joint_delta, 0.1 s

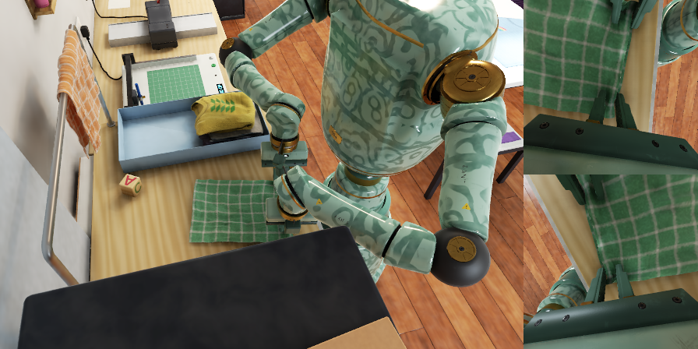R joints 67 11 -87 109 88 -102 60, 336 63 15, 9 22 -97, 93 -38 0, 19. L joints 68 52 -82 115 107 -91 -24, 381 182 15, -8 -21 -97, -92 39 -1, 18. Torso joints 391. Base. Camera 649 605 795, -27 -58 -76, -91 41 1

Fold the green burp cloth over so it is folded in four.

R496500500488500505488495 L498494499489500500495496 B500500500
